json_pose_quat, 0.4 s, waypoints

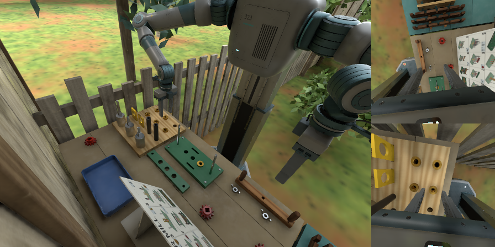R 360 -294 42, 0 0 -100, -100 1 0, 55. L 448 368 295, 0 0 -100, 100 0 0, 70. Base. Camera 869 351 683, -55 -51 -66, -73 68 9
{"right": {"position": [0.360, -0.294, 0.042], "rotation": [0.000, 0.705, -0.709, -0.001], "gripper": 0.055}, "left": {"position": [0.448, 0.368, 0.295], "rotation": [0.001, 0.708, 0.706, -0.002], "gripper": 0.070}, "base": [0.000, 0.000, 0.000]}

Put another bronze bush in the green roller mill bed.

{"right": {"position": [0.359, -0.294, 0.014], "rotation": [0.000, 0.705, -0.709, 0.003]}}
